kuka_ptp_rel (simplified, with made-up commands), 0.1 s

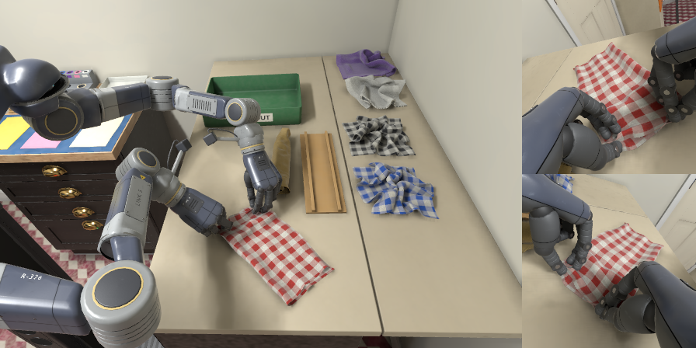R joints -5 81 -95 96 40 -102 134, 444 89 15, 19 23 -95, 86 -51 5, 0, tips 15 46 124, 24 46 124, 9 57 124, -10 43 56, -22 42 51. L joints 49 73 -82 81 101 -64 -27, 526 139 16, -15 -17 -97, -57 82 -6, 7, tips 16 -35 125, 24 -56 126, 6 -58 125, -10 -41 66, -22 -39 59. Torso joints 571. Base. Camera 602 -387 641, -7 71 -70, 100 4 -7

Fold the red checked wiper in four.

L: GRIP(1.0)
L: SET_index({index_x 0.1, index_y 1.2, index_z 0.1})
